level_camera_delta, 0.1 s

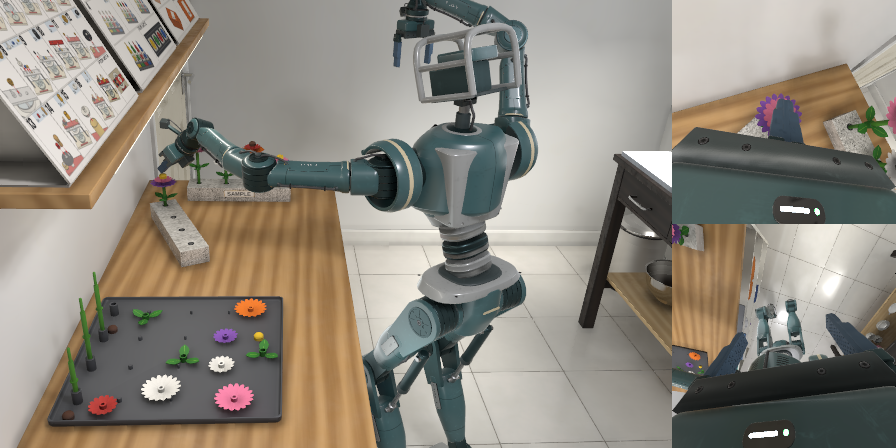R 249 415 1956, 0 100 0, 83 0 56, 110. L -490 725 1786, -64 70 32, 45 0 89, 0. Base. Camera 899, 2 45 89, 100 -4 0

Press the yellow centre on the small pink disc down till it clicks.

R500500500 L500508500 B500500500
